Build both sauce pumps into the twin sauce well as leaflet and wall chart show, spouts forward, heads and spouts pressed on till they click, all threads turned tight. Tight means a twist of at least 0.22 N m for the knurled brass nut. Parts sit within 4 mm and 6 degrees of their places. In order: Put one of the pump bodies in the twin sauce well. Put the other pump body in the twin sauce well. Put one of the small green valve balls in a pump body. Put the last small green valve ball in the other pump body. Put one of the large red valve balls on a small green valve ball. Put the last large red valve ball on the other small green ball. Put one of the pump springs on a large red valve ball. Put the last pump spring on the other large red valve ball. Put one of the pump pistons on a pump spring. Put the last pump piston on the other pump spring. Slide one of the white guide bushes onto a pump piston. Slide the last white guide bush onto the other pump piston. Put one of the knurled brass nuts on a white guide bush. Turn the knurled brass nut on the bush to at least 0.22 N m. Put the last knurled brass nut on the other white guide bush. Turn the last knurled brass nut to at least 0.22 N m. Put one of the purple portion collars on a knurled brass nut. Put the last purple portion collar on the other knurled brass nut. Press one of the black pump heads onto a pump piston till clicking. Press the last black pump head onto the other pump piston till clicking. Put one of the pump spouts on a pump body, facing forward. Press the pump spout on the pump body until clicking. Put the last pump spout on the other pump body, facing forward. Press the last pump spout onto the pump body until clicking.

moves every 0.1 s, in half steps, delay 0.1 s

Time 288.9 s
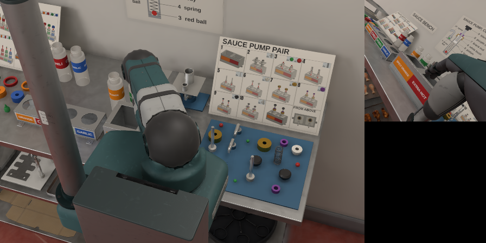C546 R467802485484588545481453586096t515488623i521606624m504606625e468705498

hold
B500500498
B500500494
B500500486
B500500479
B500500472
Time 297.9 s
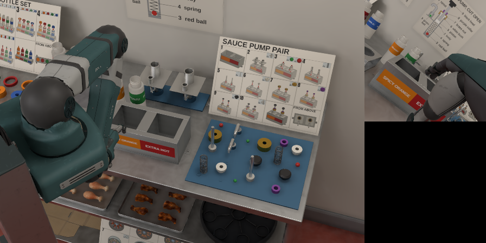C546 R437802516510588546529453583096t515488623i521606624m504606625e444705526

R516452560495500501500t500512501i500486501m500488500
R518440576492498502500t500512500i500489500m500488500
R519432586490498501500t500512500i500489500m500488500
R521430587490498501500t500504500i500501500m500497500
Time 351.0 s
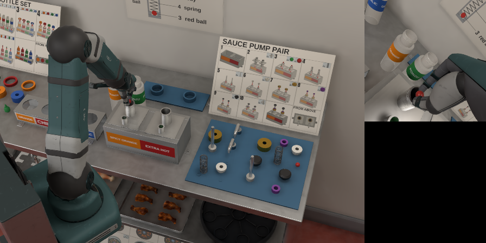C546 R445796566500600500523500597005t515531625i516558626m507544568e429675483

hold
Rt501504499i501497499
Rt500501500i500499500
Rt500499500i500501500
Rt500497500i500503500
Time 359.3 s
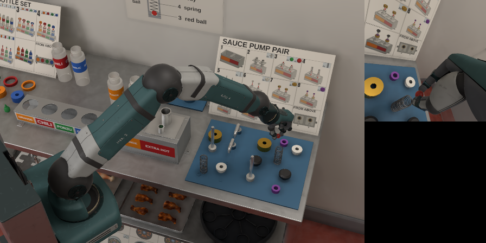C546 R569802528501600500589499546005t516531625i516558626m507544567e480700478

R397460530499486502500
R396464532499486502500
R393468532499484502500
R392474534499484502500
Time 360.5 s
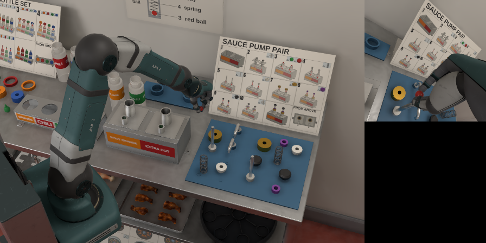C546 R506787546500600500567500574004t516531625i516558626m507543568e445675474

R390514533502476501500
R398520531501478503500
R422528526499484502500
R448532518499490502500
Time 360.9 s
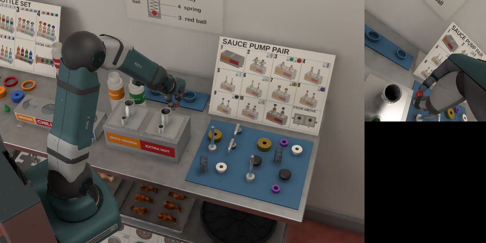C546 R485789552501600500554500584004t516531625i516558626m507543568e439674474

R471532511502494501500
R485526505
R495514501
R499506502
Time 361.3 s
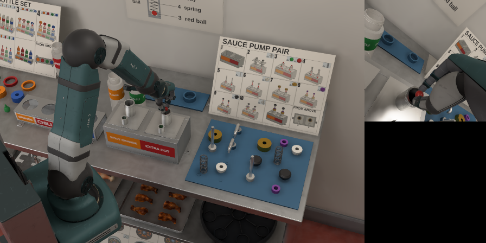C546 R478795555500600500550499587004t516531625i516558626m507543568e439675478

hold
hold
R500500500t500504499i500497499
Rt500501500i500499500
Rt500499500i500501500
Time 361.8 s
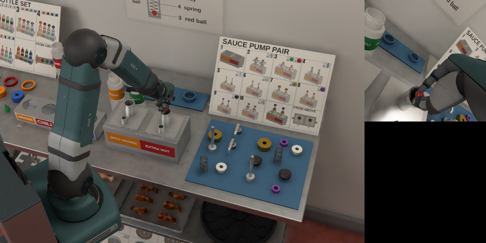C546 R478796555500600500550499587005t516531625i516558626m507543568e439675479

Rt500496500i500503500
Rt500495500i499505500
Rt500493500i499510499m500500502
Rt500498500i499510499m499500504
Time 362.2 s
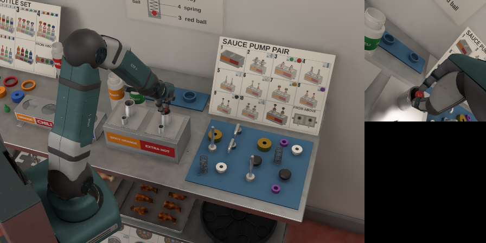C546 R478796555500600500550499587008t516528625i516560626m507544568e439675479

Rt500501500i499510499m499500505
Ri500502500m500499503
Ri500498501m500500502
R500498500m500500502
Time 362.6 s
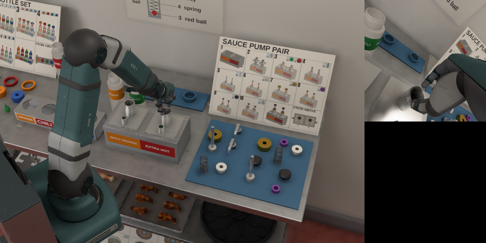C546 R478796555500600501550499587015t516526625i515570625m506543573e439675479

R500488500i500497500
R500476500
R500460500
R500454500
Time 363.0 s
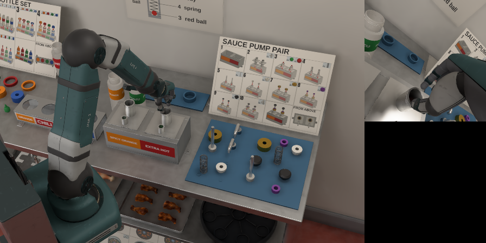C546 R478794555500600501550499587013t516527625i515566626m506543574e438675477

R500466500
hold
hold
hold
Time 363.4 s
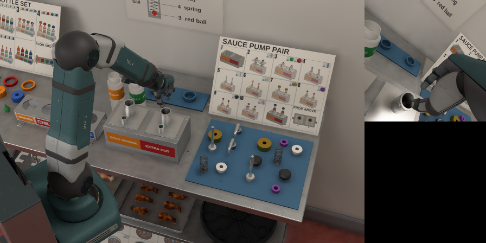C546 R478787555500600501550499587013t516527625i515566625m506543574e436673473

Rt499499500i500502501
Rt499491501i500512502m499501511
Rt499477502i501524502m498510532
Rt500469500i504532499m498538548
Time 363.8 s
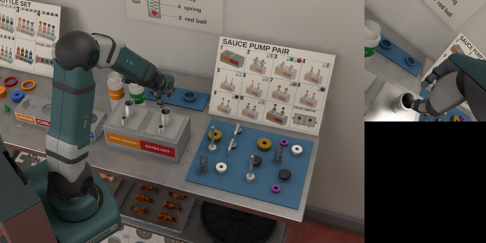C546 R478787555500600501550499587020t515523625i515573627m506543580e436673473

Rt501469497i504527497m498560539
Ri505517496m499554519
Ri503507498m500528504
Rt500496499m501511499
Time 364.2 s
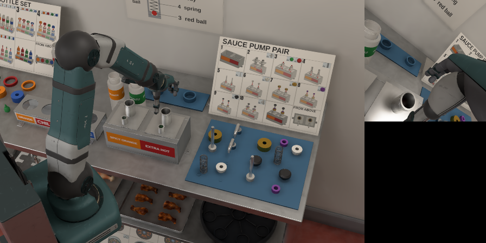C546 R478787555500600501550499587096t516490624i520603625m504600626e436673473

hold
hold
R503488495500502500500t500511501i500488501m500488500
R510478487m500488500
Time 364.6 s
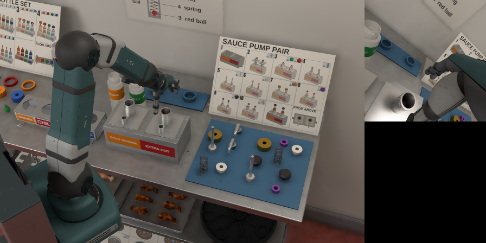C546 R478787555500600501550499587096t515488623i521605625m504605625e436673473

R526482471500508500500t500515501i500487500m500488500
R543498454500514500500t500512500i500490499m500488500
R560520438499520502500t500513500i500489500m500488500
R568534428500524500500t499513500i500488500m500488500
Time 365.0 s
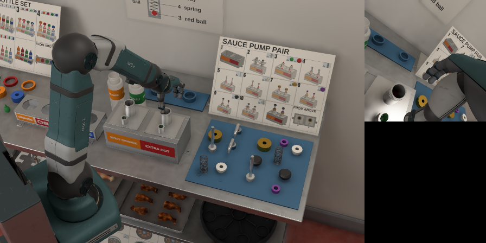C546 R484785548500600501556499583068t516505624i521588625m504589625e435671469

R571546423500524500500t500512500i500488500m500488500
R571550423498524499500t500502500i500498500m500499500
R570558425498524499500t500503500i500498500m500499500
R568562428498522499500t500502500i500498500m500497500
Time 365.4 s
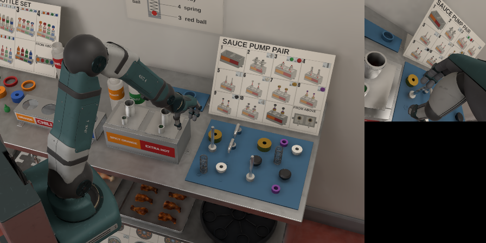C546 R497794533500600500569500572048t515515624i521577625m504579625e441672469

R561564436498520499500
R550562446500518500500t500501500i500498500m500499500
R534552462501512498500t500504500i500497500m500499500
R521542475501506498500t500502500i500499500m500499500
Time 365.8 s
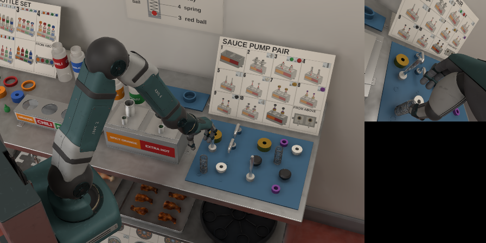C546 R507807522499600500578500562043t515517624i521575625m504576625e452677473

R510524487t500504500i500498500m500497500
Rt499500500i500501500m500499500
R502500497500500500500t500499500
Rt500499500
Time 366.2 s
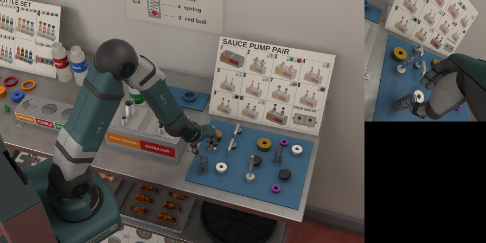C546 R509811520500600500579500561038t515520625i521574625m504574625e457680475

hold
hold
R498522499
R498544499
R500548500
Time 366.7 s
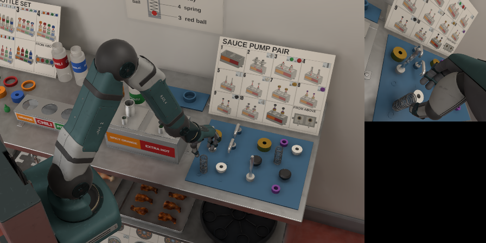C546 R509813519500600500580500561040t515519625i521574625m504574625e458681475

R500536500t500505500i500495500m500495500
R498524499
R500518500t500505500i500495500m500495500
Rt500505500i500495500m500495500
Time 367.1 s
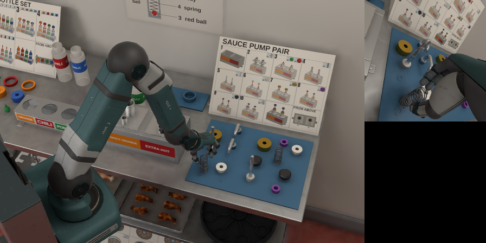C546 R509821519500600500579500561033t515523625i521571625m505571625e463686479

Rt500505500i500495500m500495500
Ri500495500m500495500
Rt500505500i500495500m500495500
Rt500500499i500499500m500495500
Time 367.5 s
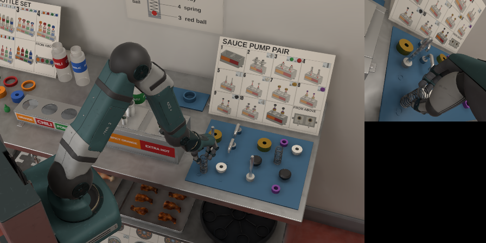C546 R509822519500600500579500561023t515527625i521566626m505565626e464687480

Rt500502499i500498499m500499499
Rt501508498i500495499m500498499
Rt501515496i500492497m500498498
Rt501513497i500493498
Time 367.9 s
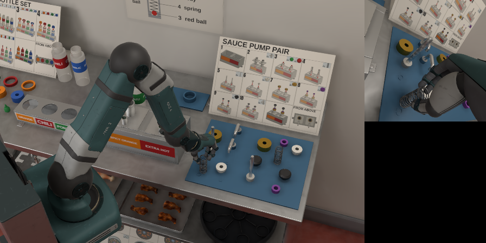C546 R509822519500600500579500561022t515527624i521564625m504563625e464687480

Ri500492498m500496499
R500498500t500510498m500496499
R500488500t500509498i499493498
R498472499t500508498i499494498m500497499
